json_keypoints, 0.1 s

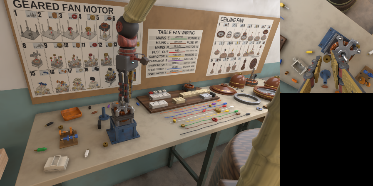R 436 419 172, 0 0 -100, -88 48 0, 25. Camera -174 368 459, 91 -1 -41, 1 -100 4
{"arm": {"points": [436.5, 418.3, 292.2, 455.7, 407.9, 172.1, 416.5, 429.1, 172.3]}}

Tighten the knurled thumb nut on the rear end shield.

{"arm": {"points": [436.2, 418.2, 295.3, 461.6, 415.4, 175.2, 409.7, 420.7, 175.4]}}
